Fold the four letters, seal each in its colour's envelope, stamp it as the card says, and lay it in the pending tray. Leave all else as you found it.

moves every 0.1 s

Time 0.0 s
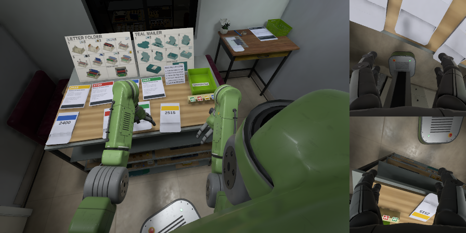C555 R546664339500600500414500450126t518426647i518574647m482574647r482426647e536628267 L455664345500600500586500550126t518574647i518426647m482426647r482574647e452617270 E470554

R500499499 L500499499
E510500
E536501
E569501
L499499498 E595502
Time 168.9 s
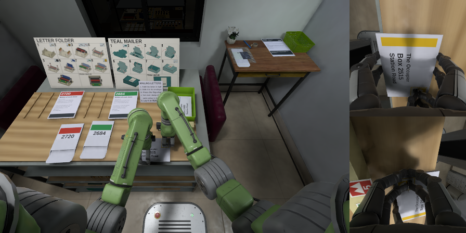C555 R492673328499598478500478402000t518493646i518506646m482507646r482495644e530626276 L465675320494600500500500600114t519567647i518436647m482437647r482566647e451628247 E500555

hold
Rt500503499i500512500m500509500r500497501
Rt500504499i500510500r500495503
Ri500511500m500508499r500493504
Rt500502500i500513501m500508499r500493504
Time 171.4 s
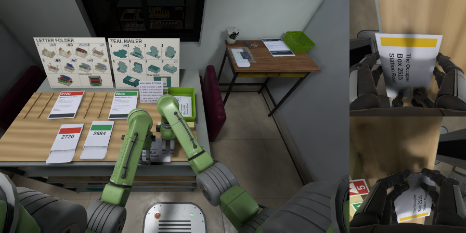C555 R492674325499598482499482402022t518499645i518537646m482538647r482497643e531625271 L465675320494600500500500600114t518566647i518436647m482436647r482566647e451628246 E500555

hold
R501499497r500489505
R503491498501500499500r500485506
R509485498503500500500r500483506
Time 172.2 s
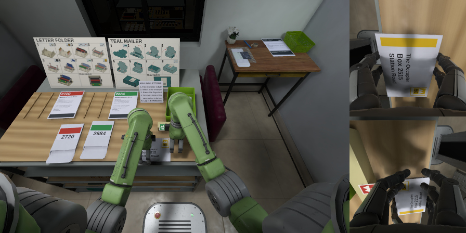C555 R502665324493599490500490400022t518499645i518537646m482538647r482485649e539625263 L465675320494600500500500600114t518567647i518436647m482436647r482566647e451628246 E500555

R523489497505500504500
R512495498
hold
Rr500501500
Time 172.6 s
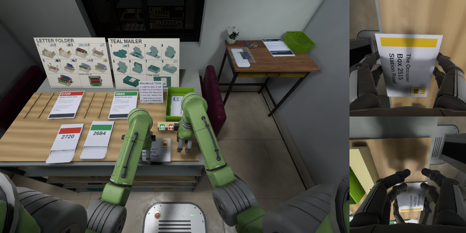C555 R508662324489599495500495400022t518499645i518537646m482538647r482491647e542626259 L465675320494600500500500600114t518567647i518436647m482436647r482566647e451628247 E500555

hold
R501499499t500487502i500482500m500482500r500489500 L500498498
R506499500t500476502i500487500m500487500r500484500 L500494498500498500500
R513498503501500499500t500473501i500496500m500496500r500480500 L500488499500495500500
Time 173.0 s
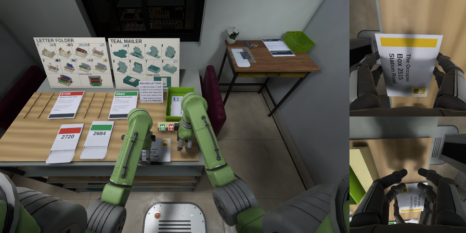C555 R509662324490599495500495400023t518487647i518527647m482527647r482484647e542625259 L465675320494600500499500600114t518567647i518436647m482436647r482566647e451627246 E500555

R522496506503501498500t500477500i500509500m500509500r500480500e505495497 L501480500500491500500e501496502
R530495509504501498500t500481500i500516500m500515500r500480500 L501474500500488500500
R537494510504500497500t500482500i500518500m500518500r500481500 L505473506500485500500
R542494511504500496500t500482500i500519500m500519500r500481500 L511476514500483500500
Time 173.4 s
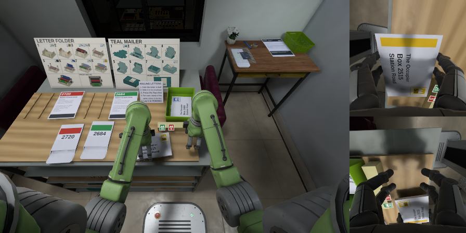C555 R519661327492600499500499400058t518462647i518537647m482537647r482463647e544625258 L465667320494600499485500599114t518567647i518436647m482436647r482566647e452623249 E500555

R544493512505500496500t500482500i500519500m500519500r500481500 L520481526500480500500
R544493513505500496500t500482500i500519500m500519500r500481500 L526486535500478500500
R540493512504500496500t500482499i500518499m500518499r500481499 L529489540501477500500
R535494510503500497500t500486500i500517499m500517499r500483499 L530491540501476499500
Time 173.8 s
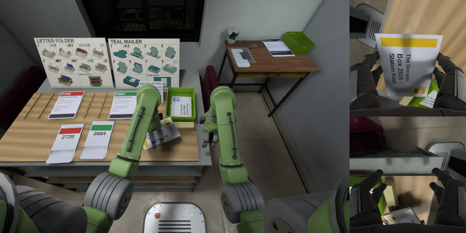C555 R539658333497600505500505400111t518436647i518563647m482563647r482437647e547626259 L475659334494600497454500589114t518567647i518436647m482436647r482566647e457615264 E500555

R526496506503500497500 L530494539501475499500
R517497503t500494500 L529497538502474499500
R508498501 L528498538502474500500
Rt500499499 L528499538502474499500
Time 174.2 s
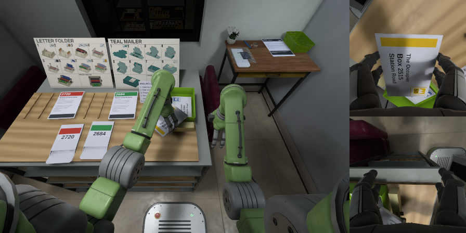C555 R547657335500600508500508400126t518426647i518574646m482574646r482426646e548627260 L487658350496600496425500566114t518567647i518436647m482436647r482566647e464608281 E500555

L528499539502474499500
Rt500501500e499483492 L528500539502474499500
L527500538502474499500e519483538
Re500500502 L526500536502476499500e518482536
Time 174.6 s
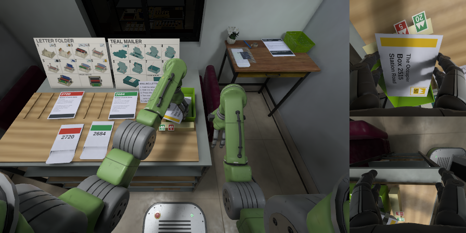C555 R547657335500600508500508400126t518426646i518574646m482574646r482426646e548626260 L499658366498600495406499533114t518567647i518436647m482436647r482566647e472599297 E500555

L522500531502479499500
L518498525502483499500
L512499517502488499500
L508499511502492499500
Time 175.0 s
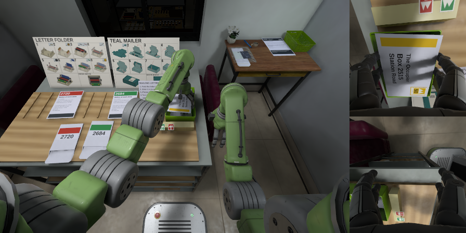C555 R547656335500600508500508400126t518426646i518574646m482574646r482426646e548625259 L507656376499600495401499510114t518567647i518436647m482436647r482566647e478590308 E500555

L503500505501496500500
hold
hold
hold
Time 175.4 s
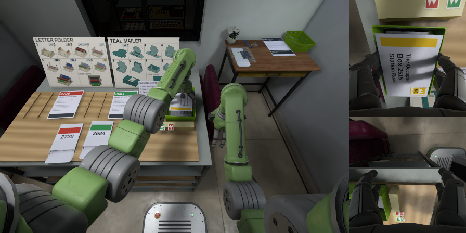C555 R547656335500600508500508400126t518426646i518574646m482574646r482426646e548625260 L508657379499600496400499505114t518567647i518436647m482436647r482566647e479589310 E500555

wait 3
L499499498
hold
hold
L499505498e500506501
L499512498
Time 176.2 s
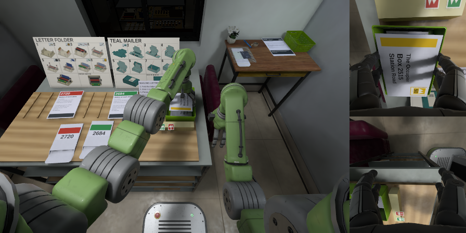C555 R547656335500600508500508400126t518426646i518574646m482574646r482426646e548625260 L508657379499600496400499505114t518567647i518436647m482436647r482566647e479590310 E500555

L499520498
L499523499
L499521498
L499515499
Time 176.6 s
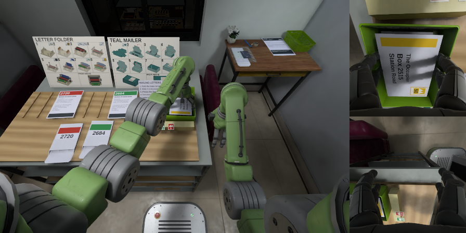C555 R547656335500600508500508400126t518426646i518574646m482574646r482426646e548625260 L508666378499600496400499505114t518567647i518436647m482436647r482566647e479594310 E500555

L499507499
hold
hold
Lt500490502i500515502m500521503r500481503
Re500499502 Lt500497501i500505501m500507502r500494502e500504500
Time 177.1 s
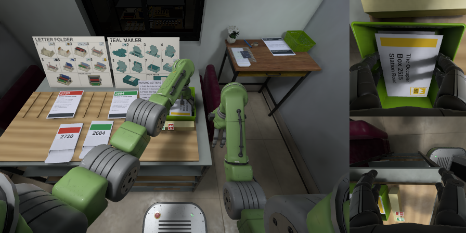C555 R547655335500600508500508400126t518426646i518574646m482574646r482426646e548625260 L508668379499600496400499505115t518567647i518436647m482436647r482566647e479594310 E500555

Lt500501500i500499500m500499500r500501500
Lt500501500i500499500m500499500
Lt500501500i500498500m500498500r500502500
Lt500502500i500498500m500498500r500502500
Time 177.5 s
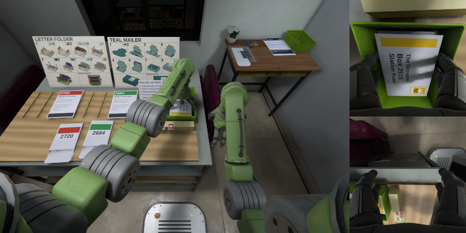C555 R547655335500600508500508400126t518426646i518574646m482574646r482426646e548624260 L508668378499600496400499505119t518569647i518434647m482434647r482568646e479595310 E500555

Lt500504500i500496500m500496500r500504500
Lt500503500m500496500r500504500
Lt500503500i500496500m500496500r500504500
Lt500504499i500496500r500504499
R499499499 Lm500496499
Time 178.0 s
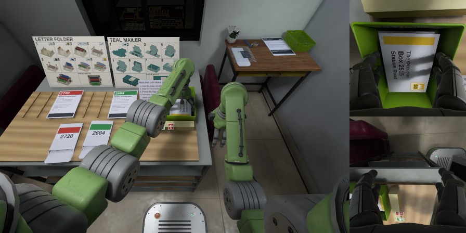C555 R547655335500600508500508400126t518426646i518574646m482574646r482426646e548624260 L508667379499600496400499505122t518570648i518431648m482432648r482570648e479595310 E500555

Lt500504498i500496499r500504498
Li500495498m500495498r500503499
Lt500498500i500502500m500502500r500496501
Lt500494501i500509502m500509502r500490503
Lt500494501r500489502
L500498498t500489502i500516503m500516503r500483503
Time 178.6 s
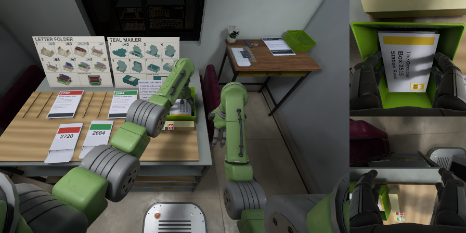C555 R547655335500600508500508400126t518426646i518574646m482574646r482426646e548624260 L508667379499600496400499505113t518565648i518436649m482437649r482564649e479595310 E500555

Lt500495501i500508501m500508501r500491501
L499499498t500499500i500502500m500502500r500498500
Lt500501499i500500499m500500499r500498500
Lt500499500i500502500m500502500r500496501
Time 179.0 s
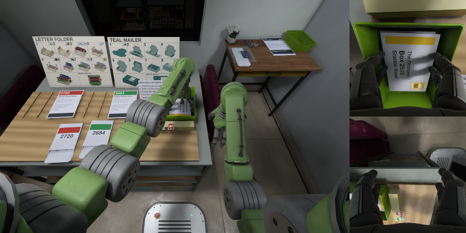C555 R547655335500600508500508400126t518426646i518574646m482574646r482426646e548624260 L508667379499600496400500505103t518561649i518442650m482443650r482559650e479595310 E500555

Lt500494500i500508500m500507500r500491500
L499499498t500505497i500492496m500490496r500508496
L499493498t500506498i500489496m500487496r500510496
L499488498t500507498i500487496m500487496
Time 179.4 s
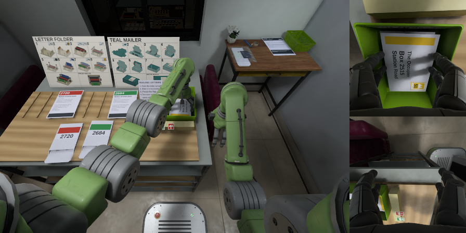C555 R547655335500600508500508400126t518426646i518574646m482574646r482426646e548624260 L508667378499600496400499505103t518561648i518442648m482441648r482559648e479595310 E500555

L499490499i500495499m500496499r500504499
L499496498i500500501
Li500502501m500501501
Lm500501500
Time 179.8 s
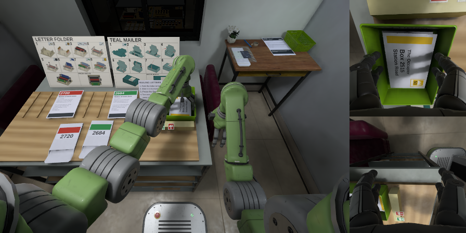C555 R547655335500600508500508400126t518426646i518574646m482574646r482426646e548624260 L508664378499600496400499505115t518565646i518434647m482434647r482566646e479594310 E500555

L499498499m500501500r500499500
L499492499
L499485498
L498477496500503499500e498498497
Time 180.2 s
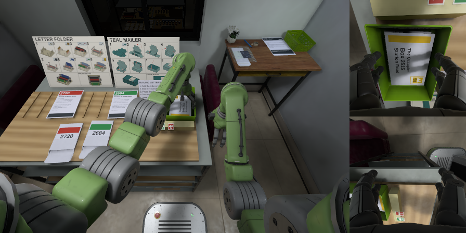C555 R547655335500600508500508400126t518426646i518574646m482574646r482426646e548624260 L508661379499600496400499505115t518566646i518435647m482435647r482565646e479593309 E500555

R499499499 L495474492500507499500
R497498504501500501500 L491480487501515498500
R494496511502499502500 L487491481501522496500
R490495521503499505500 L484499478501526495500
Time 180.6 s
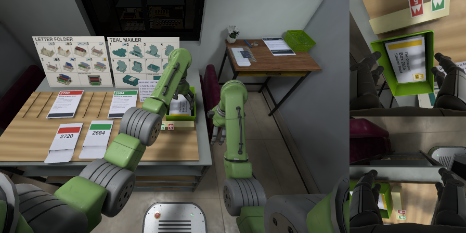C555 R546654338498600509500509400126t518426646i518574646m482574646r482426646e548624262 L505653374502600498403502525115t518566646i518435647m482435647r482565646e475596304 E500555

R486493530504499507500 L484500478501528495500
R484491538505499508500 L485500479501528495500
R482490543506498509500 L485500479501528495500
R482489545506498509500 L485500478501528495500
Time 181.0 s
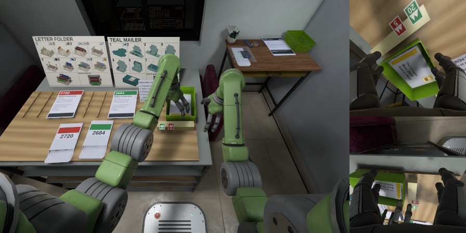C555 R539652353487598514501515401126t518426646i518574646m482574646r482426646e548623274 L500653366509600498421508560115t518566646i518435647m482435647r482565646e469604295 E500555

R482489544506498509500 L485499477501528495500
R481489544507498510500 L485499478501528495500
R481489544507498510500 L485499478501528495500
R482489544507498510500 L485500478501527495500
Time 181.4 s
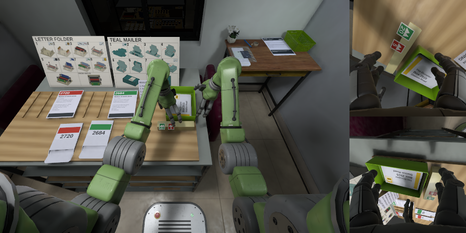C555 R530647374472594522502523403126t518426646i518574646m482574646r482426646e548619288 L493653355515599496456511589115t518566646i518435647m482435647r482565646e463609287 E500555

R482490544507499509500e500482527 L485500479501527496500e493505493
R483491541507499509500e500484526 L487500480501526496500e491505488
R485491537506499508500e500487525 L488499482501523496500e492500488
R489494528505499506500e500492520 L491500485501517497500e494498491
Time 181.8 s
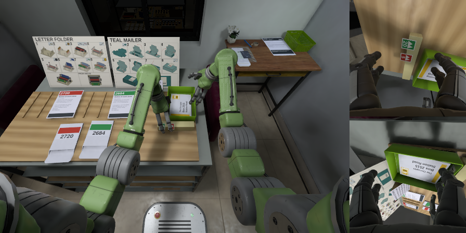C555 R523644391461588527501530405126t518426646i518574646m482574646r482426646e548613299 L488653348519598492490510599115t518566646i518435647m482435647r482565646e459612281 E500555

R492494519504499504500e500493513 L494498490500511498500e496496495
R496497508503500503500e500497506 L497500494500506499500e498497498
R499498502e500498501 Le500499501
R500499499
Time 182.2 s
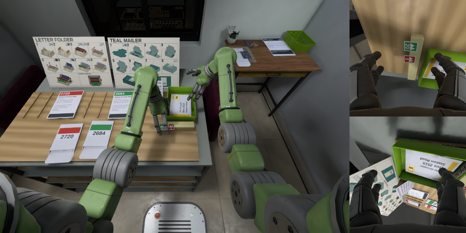C555 R522643395458586530500533405126t518426646i518574646m482574646r482426646e549612302 L487654346520598491498510599115t518566646i518435647m482435647r482565646e458612278 E500555

hold
hold
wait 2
R499499498
hold
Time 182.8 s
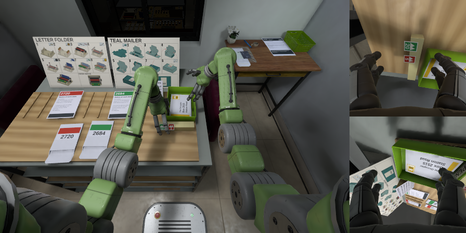C555 R522643395458585530500533406126t518426646i518574646m482574646r482426646e549612302 L487654346520598491497510599115t518566646i518435647m482435647r482565646e458612279 E500555

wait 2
B500501500
B500505500
B500511500
R498499499 B501518500
